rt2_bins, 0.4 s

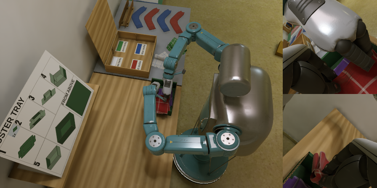R 379 -74 124, 0 0 -100, -1 100 0, 0, tips 15 36 125, 21 49 125, 8 50 126. L 452 -76 123, 0 -3 -100, 0 100 -3, 0, tips 15 -36 124, 22 -50 126, 4 -51 125. Base. Camera 360 612 1256, 13 -50 -85, -97 -25 0

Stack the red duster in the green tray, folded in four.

0 127 115 119 128 128 128 255 128 128 128 128 128 128 128 128 128 126 116 119 128 128 130 255 128 128 128 128 128 128 128 128 128 128 128 128
